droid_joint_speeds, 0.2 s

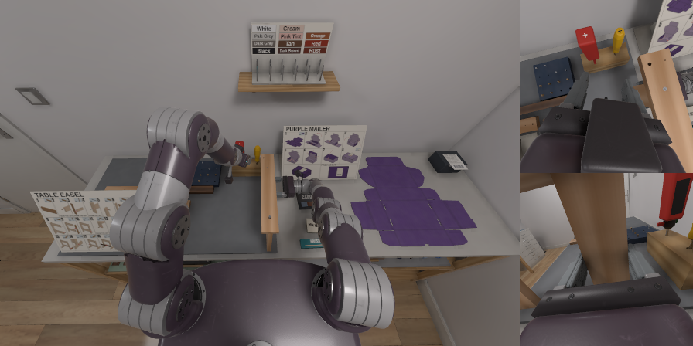R joints 10 115 8 12 -97 -97 -136, 531 -53 122, 1 100 -1, 100 -1 0, 70. L joints -13 34 20 99 -1 -12 -11, 582 64 277, 62 -15 -77, -39 -91 -13, 62. Torso joints 851. Base. Head -1 53. Camera 18 -3 919, 60 -1 -80, -2 -100 0

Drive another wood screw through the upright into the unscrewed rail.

[0.00, -0.01, 0.01, 0.00, 0.00, 0.00, 0.00, 0.37, 0.18, 0.82, -0.51, -1.09, -0.22, 1.26, 0.63, 0.28, 0.000, 0.000, 0.000, 0.00, 0.00, 0.00]
